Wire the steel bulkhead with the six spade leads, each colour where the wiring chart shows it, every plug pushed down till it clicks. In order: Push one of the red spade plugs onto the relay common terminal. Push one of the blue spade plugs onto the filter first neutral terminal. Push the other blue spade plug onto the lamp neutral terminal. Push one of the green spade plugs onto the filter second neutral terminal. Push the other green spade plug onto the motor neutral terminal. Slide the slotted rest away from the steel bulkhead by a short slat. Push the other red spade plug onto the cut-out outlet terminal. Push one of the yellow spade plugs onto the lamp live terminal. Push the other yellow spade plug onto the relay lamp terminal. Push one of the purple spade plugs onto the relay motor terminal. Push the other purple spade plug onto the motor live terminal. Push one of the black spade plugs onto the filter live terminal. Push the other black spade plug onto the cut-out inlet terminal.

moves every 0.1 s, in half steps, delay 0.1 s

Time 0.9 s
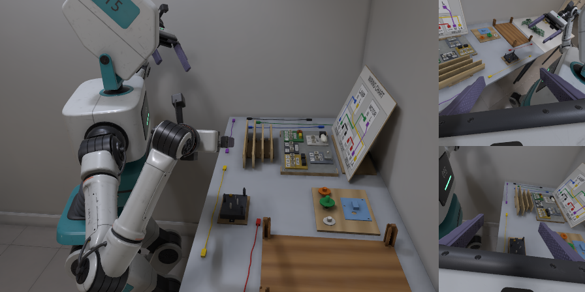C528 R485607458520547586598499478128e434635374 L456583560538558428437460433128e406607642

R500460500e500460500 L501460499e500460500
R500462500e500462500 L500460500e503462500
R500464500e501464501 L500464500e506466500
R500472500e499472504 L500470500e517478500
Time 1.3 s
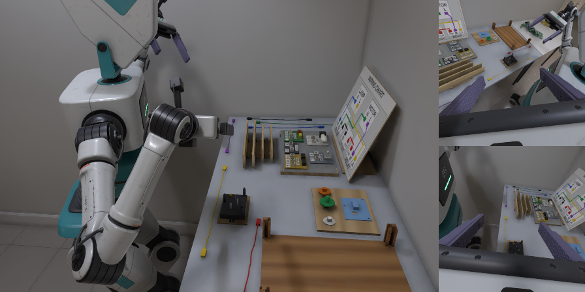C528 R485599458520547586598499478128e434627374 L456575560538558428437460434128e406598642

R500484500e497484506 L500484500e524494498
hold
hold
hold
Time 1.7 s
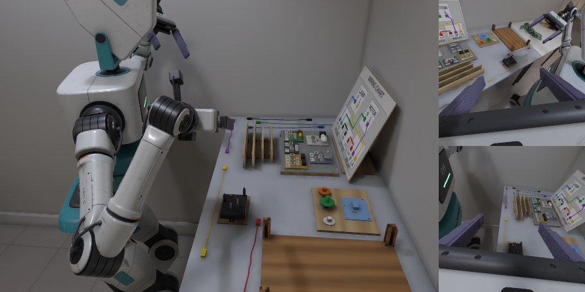C528 R485597458520547586598499478128e433625375 L456573560538558428437460434128e409598642

hold
hold
B500500507
B500500523
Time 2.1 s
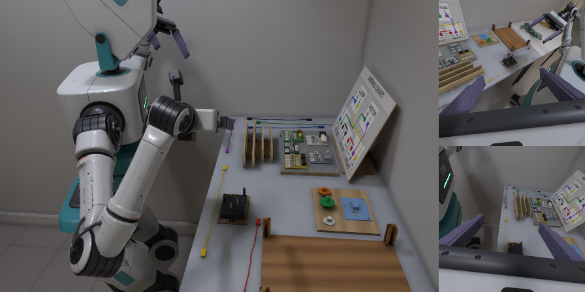C528 R485597458519547586598499479128e434625375 L456573560539558429437460433128e408597642

L499500501 B500500538
R500500503 B500500543
B500500535
B500500518
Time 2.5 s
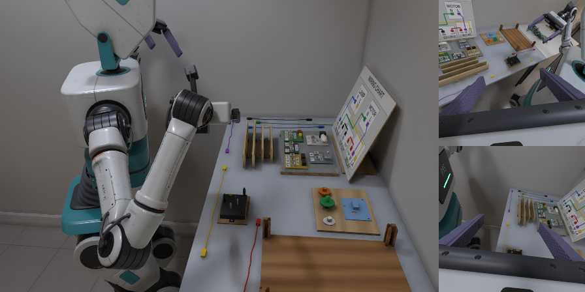C528 R490597469509547588600499491128e449625380 L449573567547558434446460426128e392598642

R500500497 L501500499
hold
hold
hold
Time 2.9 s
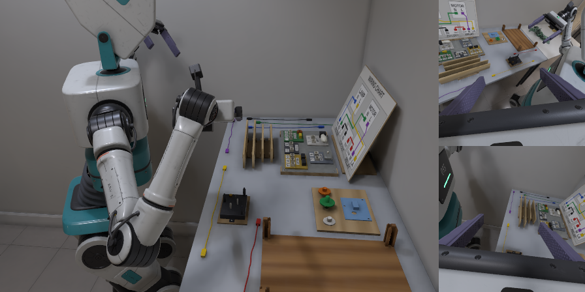C528 R490597469508547588600499491128e450625380 L448573567547558434446460426128e391597642

R508516494497508500496
R518536487496514501469
R526556478496516501500
R533570474496516501460
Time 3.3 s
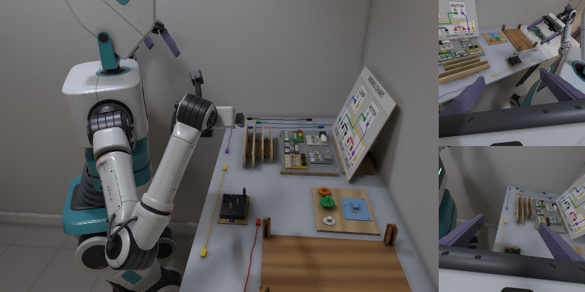C528 R494604466515549586599499483113e447631382 L448573567547558434446460426128e391597642

R538580470496516501460
R539586468496516501460
R540586469496516501478
R540588469494516503476
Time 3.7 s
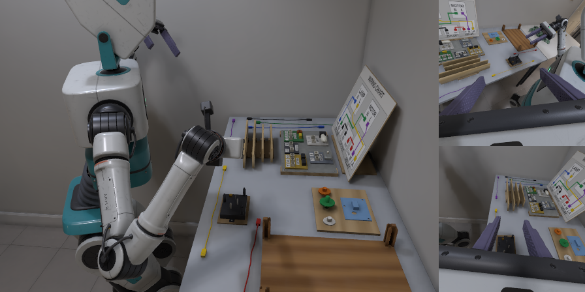C528 R503623460525551582596500471051e438644389 L448573567547558434446460426128e391597642

R539588468493514502500
R539588468494514500500
R538588470496516501500
R536588471494516503500
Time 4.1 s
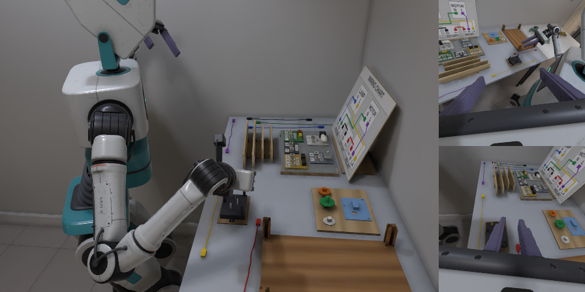C528 R511642453533554578592500461029e429651395 L448573567547558434446460426128e391597642

R533582474494516503500
R528576480496516501500
R518562487496514501500
R508548491497510503500
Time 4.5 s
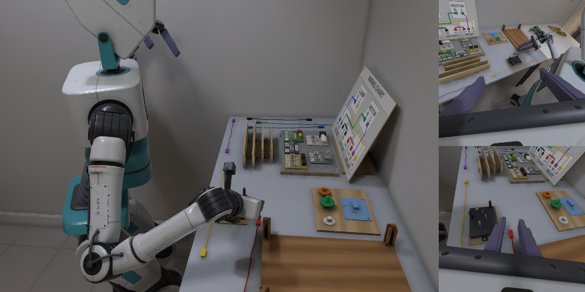C528 R517659449540557572587500451029e423655399 L448573567547558434446460426128e391597642

R504526496499506501500
hold
hold
hold
R504518510500500500497
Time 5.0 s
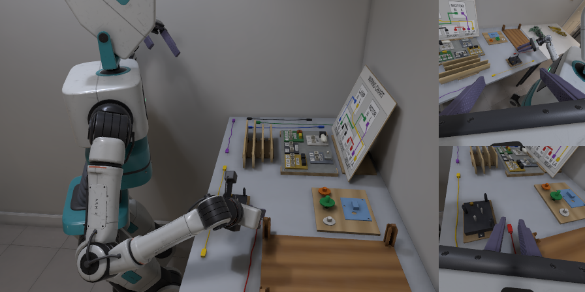C528 R518663448542557570586500449029e421655400 L448573567547558434446460426128e391597642

R509536517
R509540514
R506534508
R503528506
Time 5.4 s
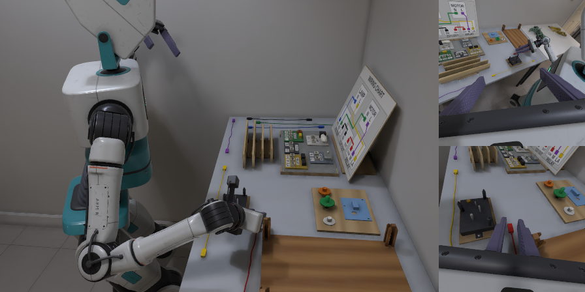C528 R519670451542557571586500449026e421657403 L448573567547558434446460426128e391597642

R501522501
hold
R500502500
hold
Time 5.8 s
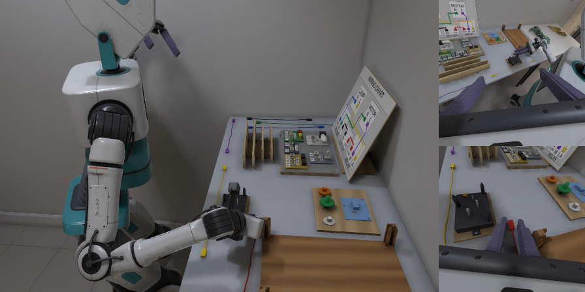C528 R520673451542557570586500449026e420658403 L448573567547558434446460426128e391597642

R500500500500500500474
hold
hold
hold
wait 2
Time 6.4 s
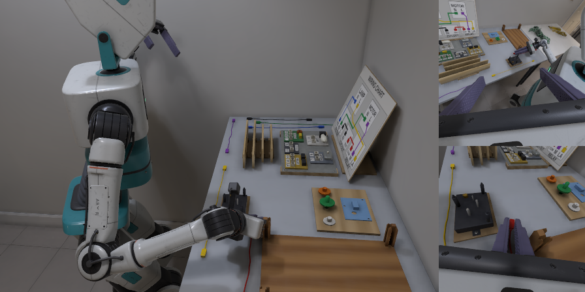C528 R520673451542557571586500449012e420658403 L448573567547558434446460426128e391597642

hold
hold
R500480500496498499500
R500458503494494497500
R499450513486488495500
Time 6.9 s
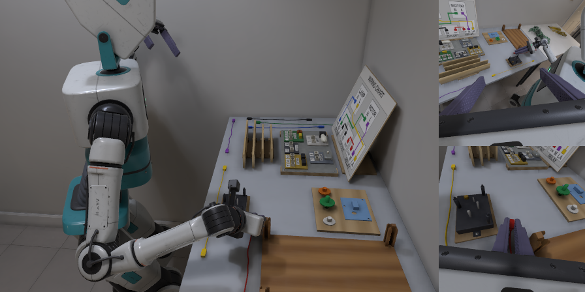C528 R520669452541559570587498451012e422656401 L448573567547558434446460426128e391597642

R498454523479480491500
R498460531476476488500
R498468540476476488500
R498472548476476488500e560476480
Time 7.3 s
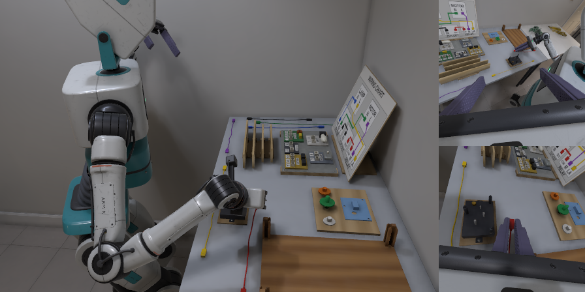C528 R519660458535567565593483467012e432650394 L448573567547558434446460426128e391597642

R498476554474476489500e569474486
R498480559476478491500
R500482561477478489500
R501484562476476488500
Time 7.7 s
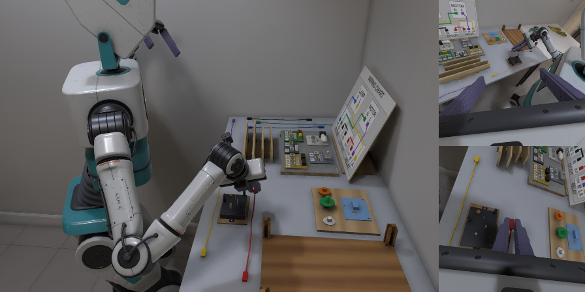C528 R519655471531577556595470488012e449644392 L448573567547558434446460426128e391597642

R501484562476476488500
R503486564476476488500e589488544
R504486565477476489500e589494560
R508486563476476491500
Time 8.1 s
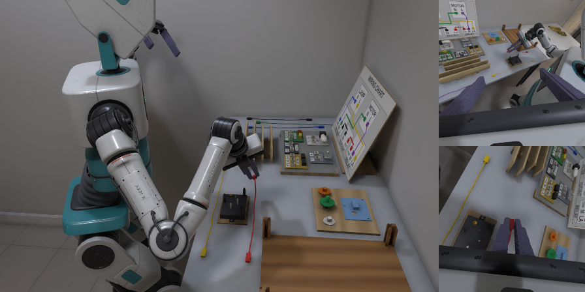C528 R519652485529584546592462512012e469640402 L448573567547558434446460426128e391597642

R510486562474476489500e583472561 L500500500
R510486562476478488500e577454552
R513488562476478488500e572444550
R515490559477476489500e565440551
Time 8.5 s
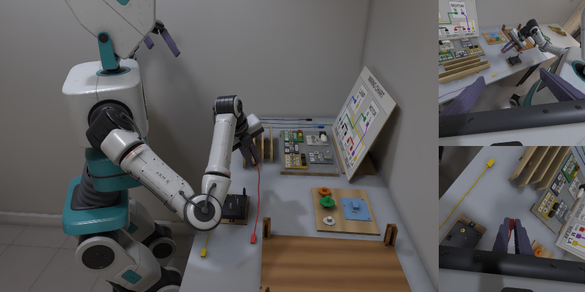C528 R521650499530589534584458536012e486631415 L448573567547558434446460426128e391598642

R517490558477476489500e558440555
R518492556476476488500e551440560
R521492556476476488500e544442561
R524494556477476489500e537444566
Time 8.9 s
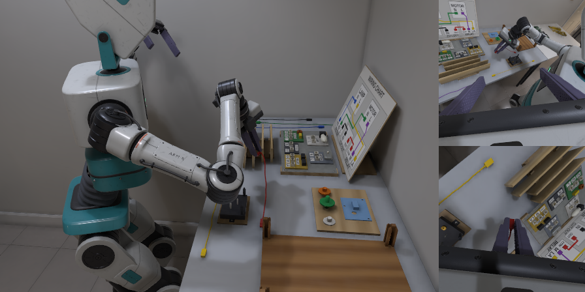C528 R525648512533592522571461558012e498618429 L448573567547558434446460426128e392598642

R527496553477478489500e528456569
R529498550476478488500
R531502549476476488500
R535504547476476488500
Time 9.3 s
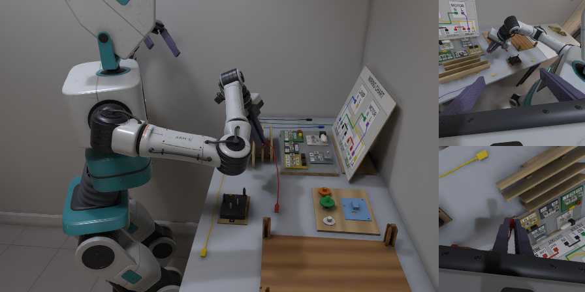C528 R531648523538592511556468576012e502609445 L448573567547558434446460426128e391597642

R538508545476476488500
R540512542476476488500
R542514537476476488500
R544518532476476488500
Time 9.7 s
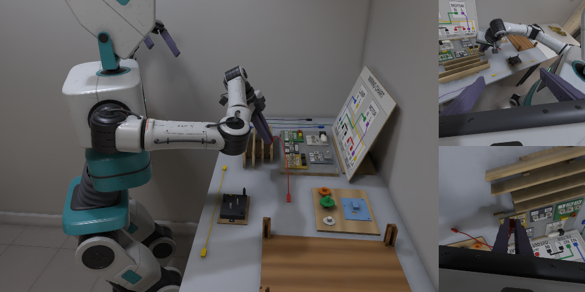C528 R540650532545589500539480590012e502604459 L448573567547558434446460426128e391597642

R549524527476476488500
R553530520476478488500
R551534513477478489500
R547536506484482490500
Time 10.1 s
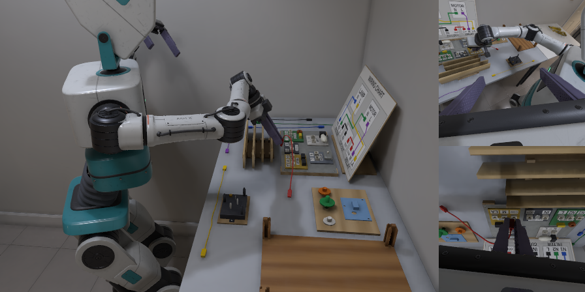C528 R551656537553584492521496598012e500602469 L448573567547558434446460426128e391597642

R540534499490486493500
R531528497494492497500
R523522497
R511512497
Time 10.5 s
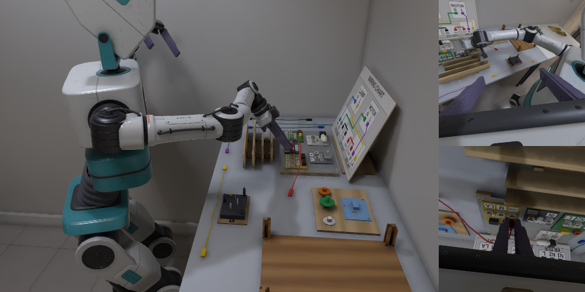C528 R559662537556582491515501599012e500604471 L448573567547558434446460426128e391597642

hold
hold
hold
hold
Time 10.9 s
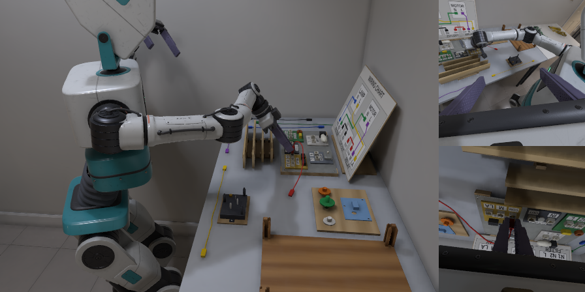C528 R559663537556582491515500599012e500604471 L448573567547558434446460426128e391598642

hold
hold
hold
R499506501
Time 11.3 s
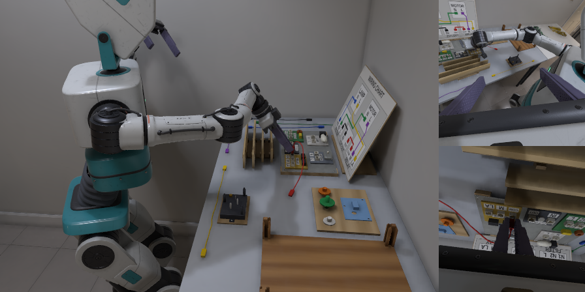C528 R559663537556582491515500599012e500604471 L448573567547558434446460426128e391598642

R499512501
R500514500499500499500
R500512500
R499512501
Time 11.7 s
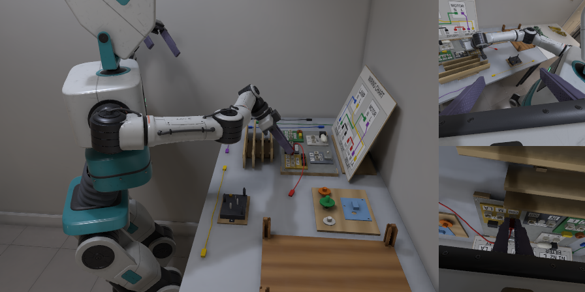C528 R559665537557582491515501599012e499606471 L448573567547558434446460426128e391597642

R499516501
R499520501
R499524501
R499528499
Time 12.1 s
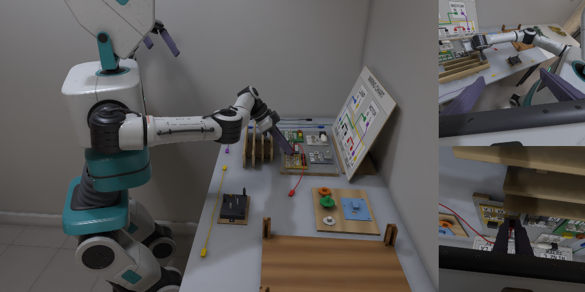C528 R559666537558581490516501599012e499606472 L448573567547558434446460426128e391598642

R499532499
hold
hold
hold
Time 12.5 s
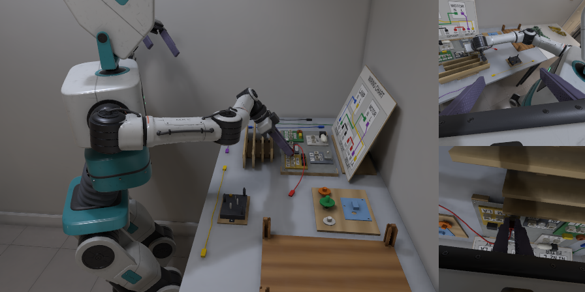C528 R559667537559580490515500599012e499607471 L448573567548558434446460426128e391598642

R499514501
R499506501502500507510
R497504500500500506507
hold
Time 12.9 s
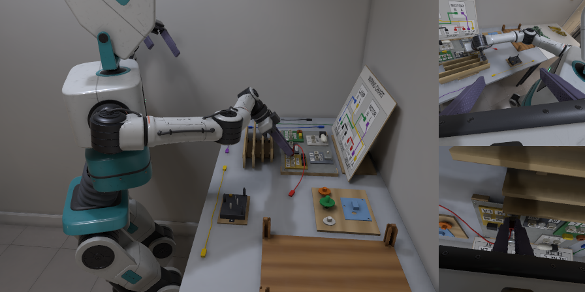C528 R559667537557581490516501599012e499606472 L448573567547558434446460426128e391598642

hold
hold
hold
hold
R500500500501500501500
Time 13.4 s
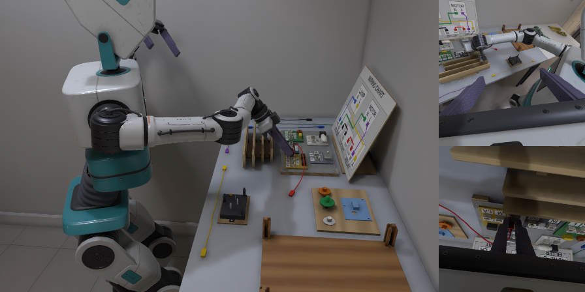C528 R558667537557582490515501599019e499606472 L448573567547558434446460426128e391597642

R499496501
R486486503
R470472505e503494491
R452456501500498500500e505492483
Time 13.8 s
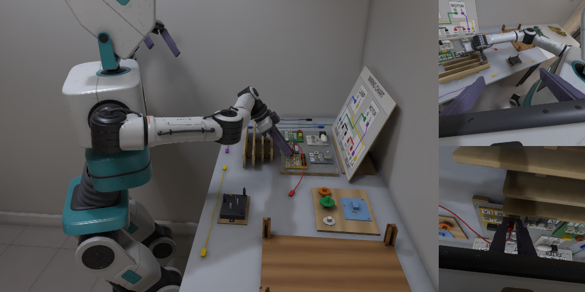C528 R556665537556582491515500599019e499606471 L448573567547558434446460426128e391597642

R442444491500496503505
R447442466501496504500
R455448437500494506517
R462454419499494504500
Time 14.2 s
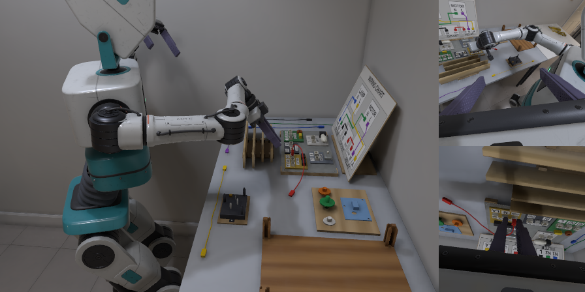C528 R545653532556583494512500599031e503601459 L448573567547558434446460426128e392598642

R466456412499496504510
R469458412499496504500e501472409
R469458412499496504509e497460408
R470458410497496506500e488462408
